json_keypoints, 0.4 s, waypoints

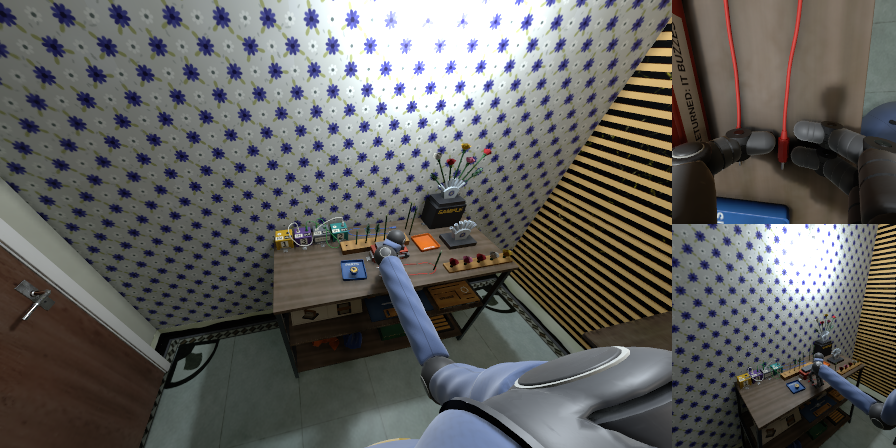R 722 -516 6, 7 -2 -100, -96 26 -7, 17, tips 0 -21 158, 15 20 160, -15 19 160. Base. Head -20 38. Camera 137 -37 899, 74 -27 -62, -34 -94 0
{"arm": {"points": [713.8, -513.8, 125.4, 739.7, -521.1, 7.0, 703.6, -511.5, 4.4], "thumb": [0.0, -20.8, 158.1], "index": [15.2, 19.5, 160.0], "middle": [-15.2, 18.9, 159.8]}, "base": [0.0, 0.0, 0.000], "head": [-0.352, 0.666]}

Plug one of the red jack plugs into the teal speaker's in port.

{"arm": {"points": [713.9, -514.2, 123.0, 735.4, -520.4, 4.3, 708.1, -513.1, 2.4], "thumb": [0.0, -15.8, 158.1], "index": [15.2, 14.5, 160.0], "middle": [-15.2, 13.9, 159.8]}}
